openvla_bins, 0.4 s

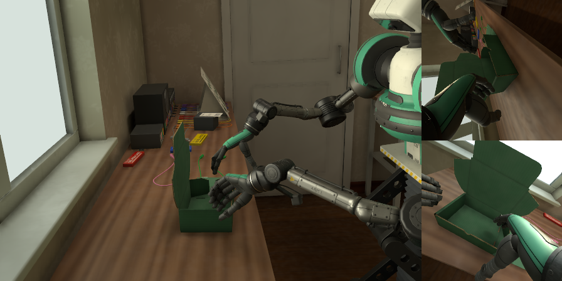R 79 98 1340, 5 100 5, -100 4 5, 96, tips 15 -23 118, 21 113 121, 4 113 122, -13 112 118, -28 111 97. L 28 191 1125, -69 72 11, 15 30 -94, 44, tips 15 -18 124, 21 -77 125, 4 -76 125, -12 -76 121, -28 -79 109. Base. Camera 1371, -5 -95 -30

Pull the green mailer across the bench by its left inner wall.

128 128 128 128 128 128 255 128 136 132 128 124 129 128 124 128 128 124 128 128 125 130 102 118 163 131 178 142 116 128 128 128 128 128 128 128 128 128 128 128 128 128 128 128 128 128 128
